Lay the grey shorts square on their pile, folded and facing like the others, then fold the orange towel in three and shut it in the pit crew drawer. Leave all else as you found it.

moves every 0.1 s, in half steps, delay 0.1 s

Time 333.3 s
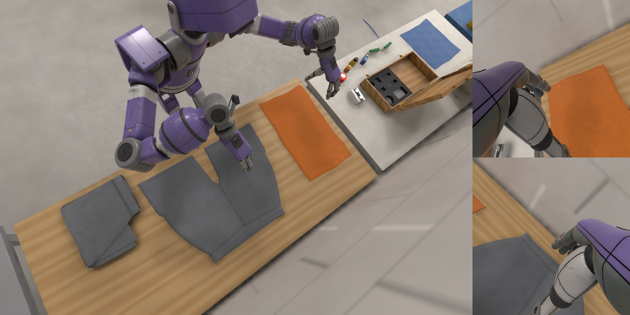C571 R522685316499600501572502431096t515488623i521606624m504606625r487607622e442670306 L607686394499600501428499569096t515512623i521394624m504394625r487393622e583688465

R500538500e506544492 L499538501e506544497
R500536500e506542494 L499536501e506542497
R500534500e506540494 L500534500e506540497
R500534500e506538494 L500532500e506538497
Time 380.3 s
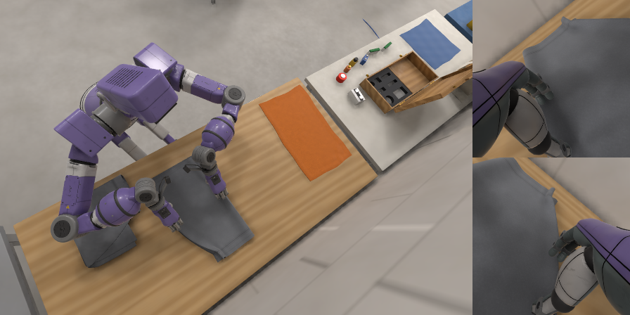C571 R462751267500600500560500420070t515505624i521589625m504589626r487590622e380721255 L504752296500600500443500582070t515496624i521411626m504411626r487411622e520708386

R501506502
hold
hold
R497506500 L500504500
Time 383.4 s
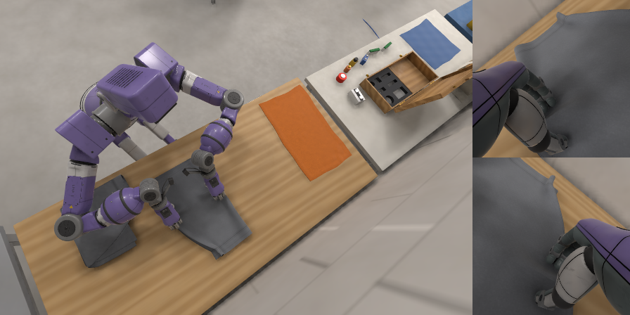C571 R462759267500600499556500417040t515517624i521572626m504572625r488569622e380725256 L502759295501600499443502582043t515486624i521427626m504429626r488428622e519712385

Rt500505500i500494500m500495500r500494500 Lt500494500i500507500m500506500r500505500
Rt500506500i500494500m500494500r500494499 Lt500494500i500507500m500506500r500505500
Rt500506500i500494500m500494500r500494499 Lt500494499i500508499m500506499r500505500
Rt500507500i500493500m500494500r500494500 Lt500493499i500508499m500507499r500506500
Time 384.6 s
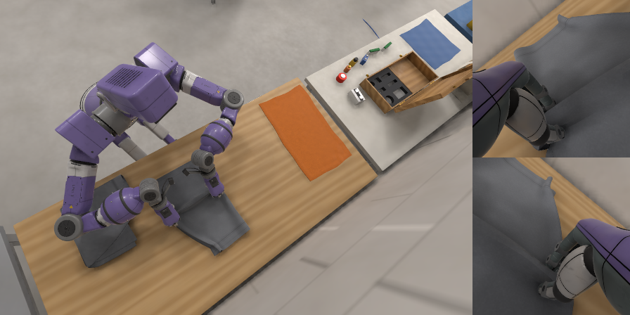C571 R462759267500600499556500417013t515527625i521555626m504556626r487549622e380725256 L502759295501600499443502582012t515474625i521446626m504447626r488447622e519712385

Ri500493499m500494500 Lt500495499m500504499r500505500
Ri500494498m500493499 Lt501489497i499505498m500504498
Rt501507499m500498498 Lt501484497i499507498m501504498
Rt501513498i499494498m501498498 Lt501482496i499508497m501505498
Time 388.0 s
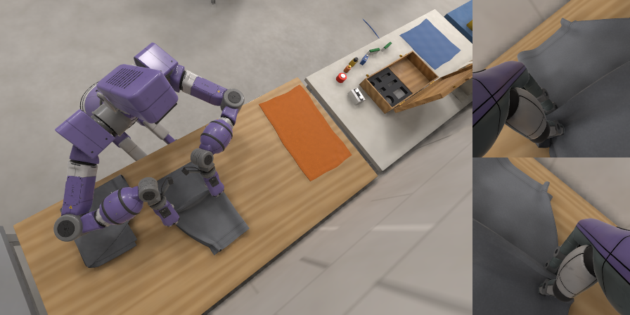C571 R461756267501600498556498417004t514528625i521547624m508548625r487548621e380724256 L502756295501600498443503582003t516470625i522452625m507451626r487452622e519711385

R500458500496500498500e504482492 L501458502496500498500
R500456500495500496500e505478494 L501456502495500496500
R498454501494500495500 L500454500494500495500
R498456501492500493500 L500456500492500496500
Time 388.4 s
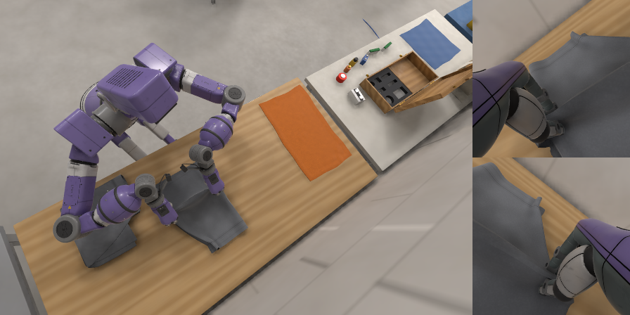C571 R462747267503600495556494417004t514528625i521547624m508548625r487548621e382720255 L502747295504600495443506582003t516470625i522452625m507451626r487452622e520705386

R500458500492500496500 L500458500492500496500
R502460499492500496500 L500460500494500495500
R502462499494498495500 L500462500494502495500
R499468498495498496500 L500468500495502496500
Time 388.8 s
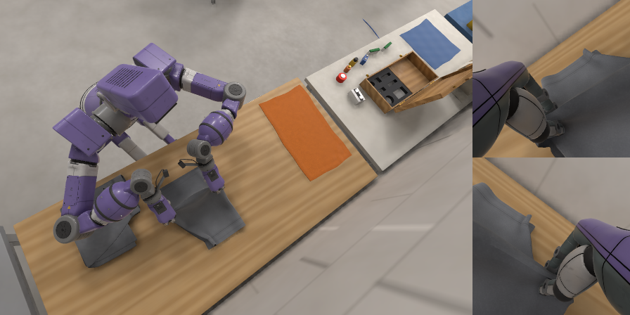C571 R462737267508599488556486418004t514529625i521547624m508548626r487548622e384717254 L502737294508599489444514581003t516469625i522452625m507451626r487452622e520701387

R499474498496500498500 L502472499495500496500
R500484500m497489494
L500496500
hold
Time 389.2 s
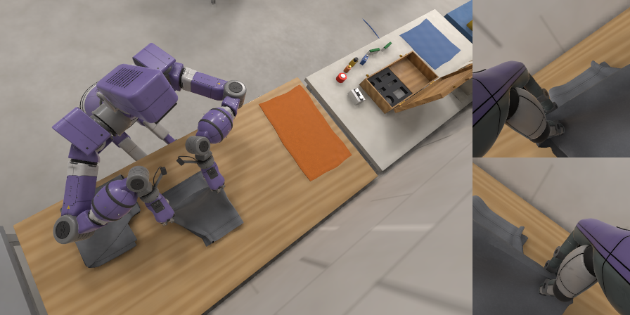C571 R462732266509599486556483419004t514529625i521547624m507548626r487548622e385716254 L503732294510598486444517581003t516469625i522451625m507450626r487452622e520700387

hold
Rt506539484
R500498500499500498500
R500492500 L501492502e499508498
R500480500e506500505 L500480500e496516495
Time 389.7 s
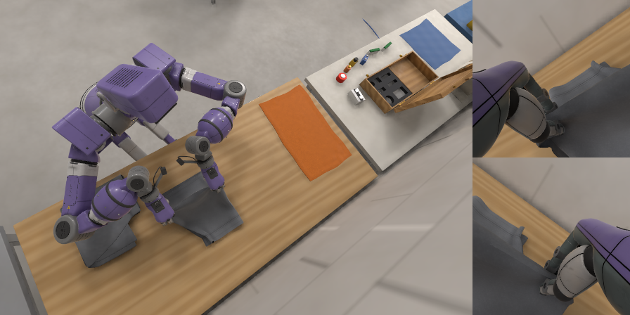C571 R462732266510598486556483419004t513529625i521547625m504549626r487548622e385716254 L502732294510599486444517581003t516469625i522451625m507450626r487452622e520700387

R500466500e512498509 L500466500499500498500e492512493
R499456498e512488509 L500454500e490502493
R500446500e516480508 L500446500e488494491
R500446500e513476508 L501446502e490486493
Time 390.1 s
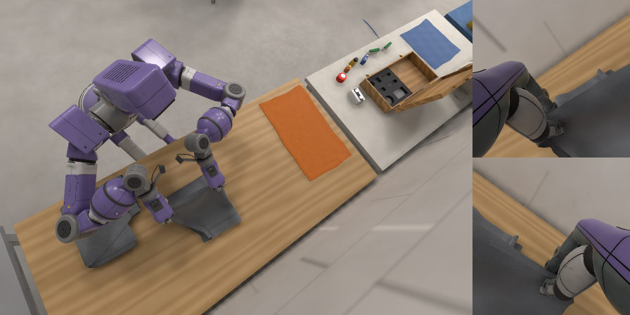C571 R462725266510598486556482419004t513529625i521547625m504549626r487548622e387715255 L502725294510598485444518581003t516469625i522451625m507450626r487452622e519702386

R500454500e508474507 L501454502e489480495
R500458500e505472506 L500458500e490478497
R500458500499500498500e503470508 L500458500e490478497
R498458501e502468506 L500458500e490476497
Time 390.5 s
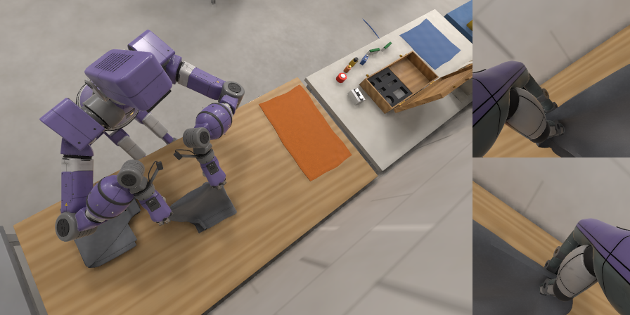C571 R462713266510598486556482419004t513529625i521547625m504549626r487548622e389707257 L503713294510598485444518581003t516469625i522451625m507450626r487452622e516696385

R498460501e501468504 L500460500e490476497
R500464500e499470506 L500466500e490478500
R500460500e500466507 L500460500499500498500e487476499
R500458500e499464508 L500458500e487474499
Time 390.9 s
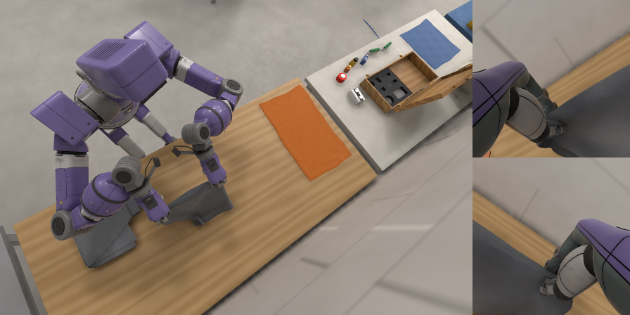C571 R462706266511598485556482419004t513529625i521547625m504549626r487548622e389702258 L503706294510598485444518581003t516469625i522451625m507450626r487452622e514693384

R500458500e499464508 L500456500e486474498
R500460500e500468510 L500460500e483478497
R500468500e497474512 L500468500e480484500
R499478498501500502500e491476514 L500480500501500502500e480490503
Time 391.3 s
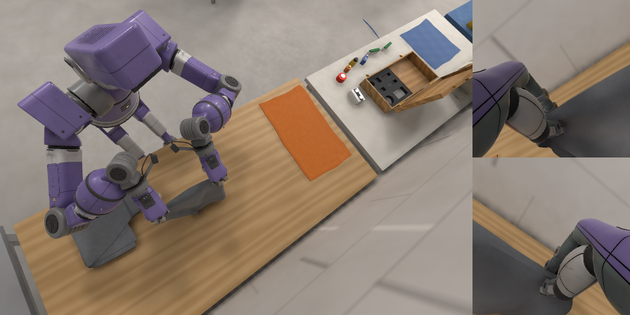C571 R462697266511598485556482419004t513529625i521547625m504549626r487548622e389694260 L503697294511598485444518581003t516469625i522451625m507450626r487452622e511687384

R500494500e493488510 L500496500e482506499
R500502500e498500504 Le490512497
hold
hold
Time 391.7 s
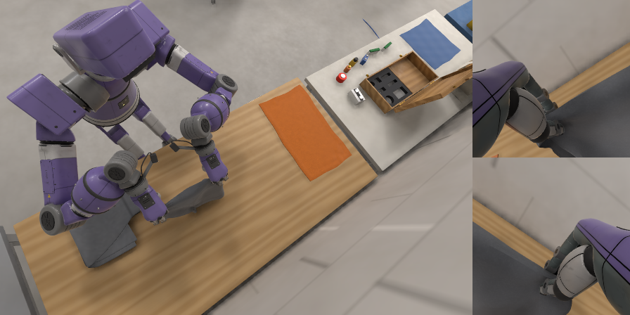C571 R462695266510599486556483419004t513529625i521547625m504549626r487548622e388692262 L503695294509599486444517581003t516469625i522451625m507450626r487452622e507688384

hold
hold
hold
hold
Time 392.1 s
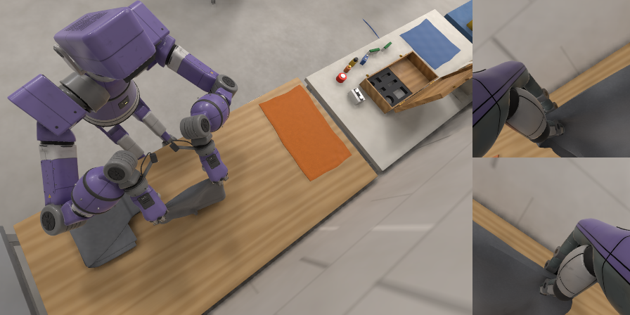C571 R462695266510598486556483419004t513529625i521547625m504549626r487548622e388692262 L503695294510598486444517581003t516469625i522451625m507450626r487452622e508688383

hold
hold
hold
hold
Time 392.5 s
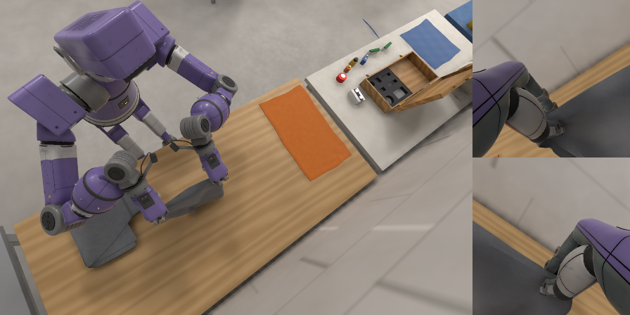C571 R462694266510598486556483419004t513529625i521547625m504549626r487548622e388692262 L503695294510598486444518581003t516469625i522451625m507450626r487452622e508688383

hold
hold
hold
hold
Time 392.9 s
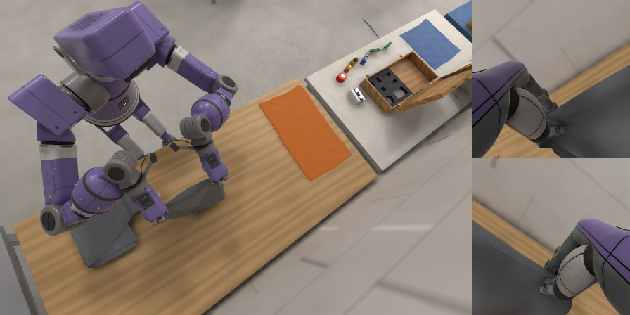C571 R462694266510598486556483419004t513529625i521547625m504549626r487548622e388692262 L503695294510598486444518581003t516469625i522451625m507450626r487452622e508688383

hold
hold
hold
hold
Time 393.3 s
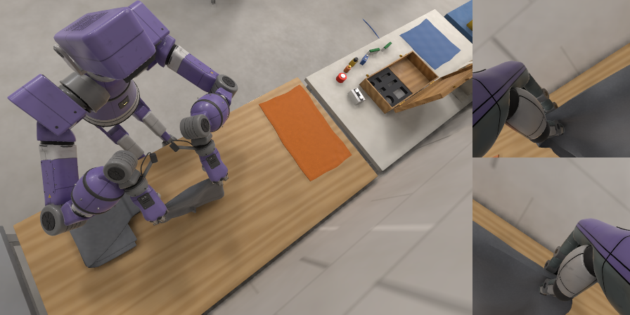C571 R462694266510598486556483419004t513529625i521547625m504549626r487548622e388692262 L503695294510598486444518581003t516469625i522451625m507450626r487452622e508687383

hold
hold
hold
hold
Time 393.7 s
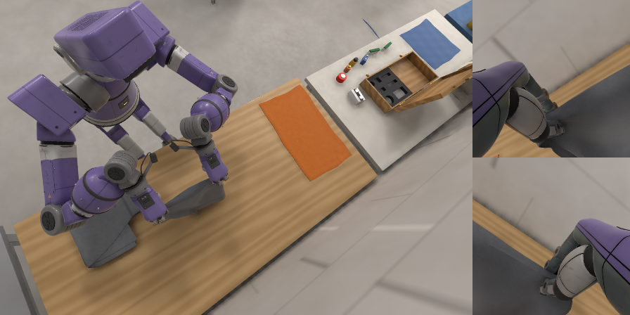C571 R462694266510598486556483419004t513529625i521547625m504549626r487548622e388692262 L503695294510598486444518581003t516469625i522451625m507450626r487452622e508687383

hold
hold
hold
hold
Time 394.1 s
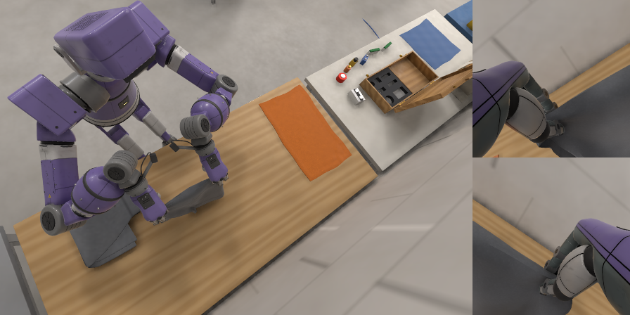C571 R462694266510598486556483419004t513529625i521547625m504549626r487548622e388692262 L503695294510598486444518581003t516469625i522451625m507450626r487452622e508687383

hold
hold
hold
hold
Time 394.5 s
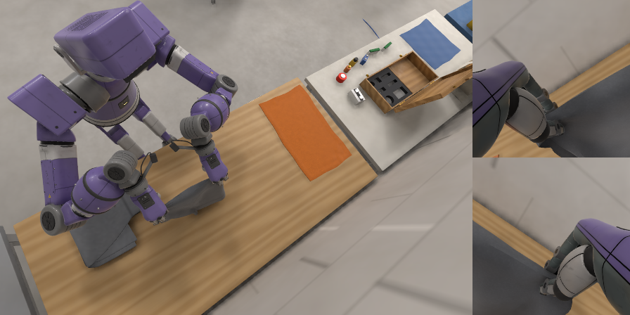C571 R462694266510598486556483419004t513529625i521547625m504549626r487548622e388692262 L503695294510598486444518581003t516469625i522451625m507450626r487452622e508687383

hold
hold
hold
hold
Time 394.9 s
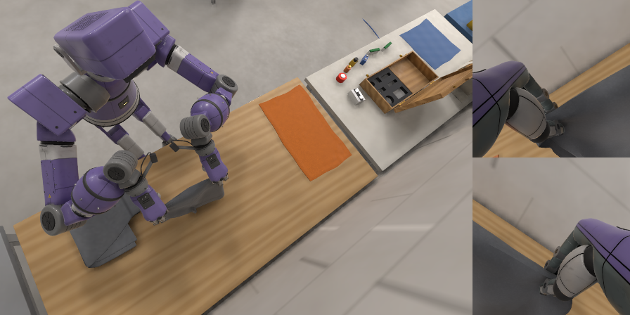C571 R462694266510598486556483419004t513529625i521547625m504549626r487548622e388692262 L503695294510598486444518581003t516469625i522451625m507450626r487452622e508687383

hold
hold
hold
hold
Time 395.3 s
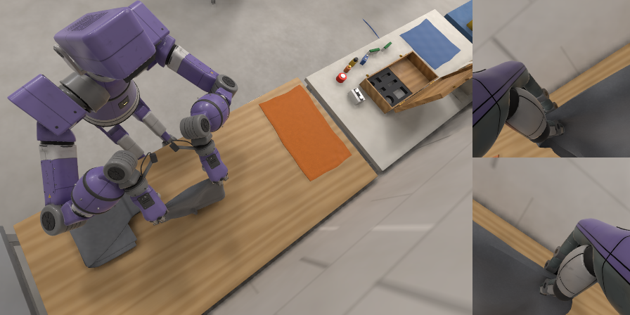C571 R462694266510598486556483419004t513529625i521547625m504549626r487548622e388692262 L503695294510598486444518581003t516469625i522451625m507450626r487452622e508687383

hold
hold
R508498494498496501500 L504498502500496500500
R518498484497490500500e491486494 L508498501499490498500
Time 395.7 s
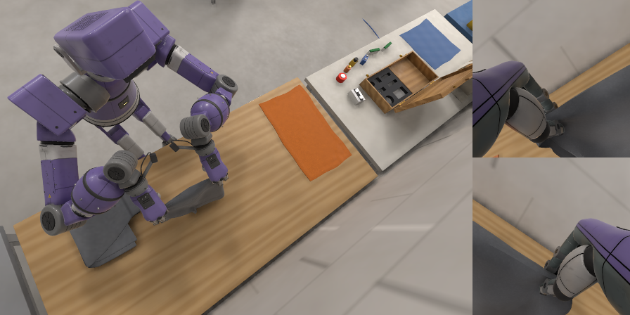C571 R462694266510598486556483419004t513529625i521547625m504549626r487548622e388692262 L503695294510598486444518581003t516469625i522451625m507450626r487452622e508687383

R526498481499486498500e483478490 L512496499498486497500
R526498478499486498500e485484493 L512496499498486497500
R531496478498484497500e493492498 L514496499498484497500
R537496476498482497500 L517496500496482498500
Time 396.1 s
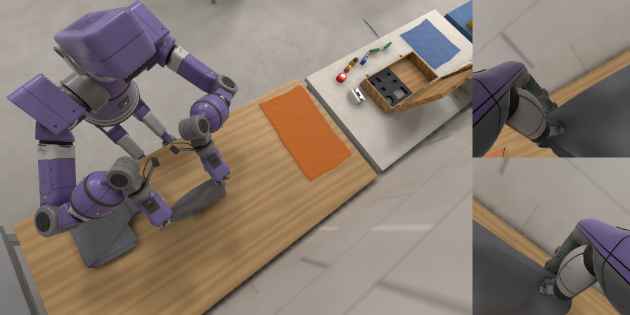C571 R467694263511598485562481424004t514529625i521547625m504549626r487548622e386689261 L505694294513598485438519576003t515469625i522451625m507450626r487452622e507687382

R543496474498480497500 L519496499498482497500
R545496474496478495500 L522496499498480497500
R549496472496478495500 L522498499498478497500
R553496471496476495500e521510505 L522498499498476497500
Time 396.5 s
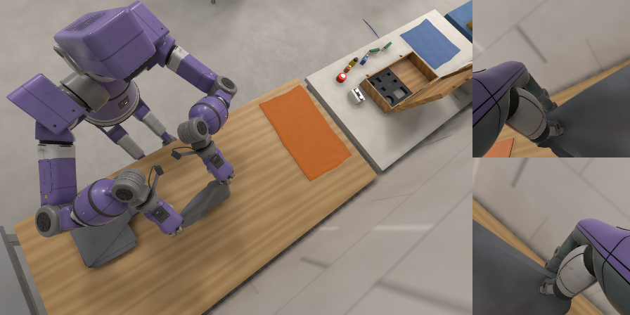C571 R476694257515598485572479434004t514529625i521548625m504549626r487548622e388689261 L509693294516598485428522566003t515469625i522451625m508450626r487452622e507686381

R556498471496476495500 L524498495496476495500
R559500472498476494500 L526498495496476495500
R561498472498476494500 L526498495499476496500e499480488
R565498474498474494500 L525498497499476496500e502470489
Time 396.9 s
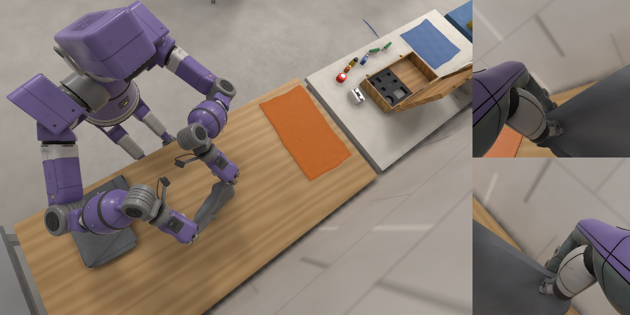C571 R488693251520597487582476448004t515530625i521548625m504549626r487548622e393690261 L515693293522597486418526551003t514469625i522451625m508450626r487452623e505686377

R568498475497474492500 L526498495498476494500e499476486
R568500477497476492500 L529500496496476495500e494488482
R566500479498476494500 L529500496498476497500e490492480
R567498480498476494500 L528498494499476496500e489490478
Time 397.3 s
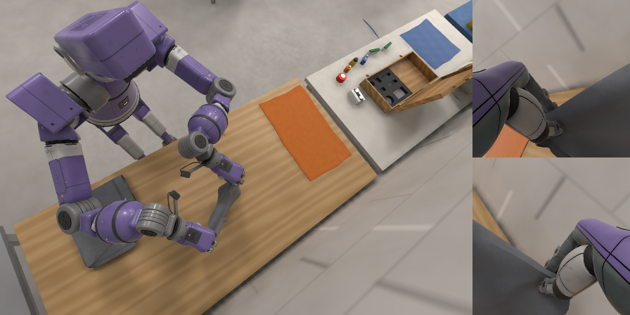C571 R502693246526596490589472464004t516530625i521548625m504549626r487548621e402689263 L521693292527596490411529535003t514469625i522451625m508450626r487452623e505681374

R567498483498478494500 L528500494499478496500e489490478
R565498484498478494500 L528500494499480496500
R562498487499480496500 L528498494499480496500
R559500489498482497500 L525500494499482496500
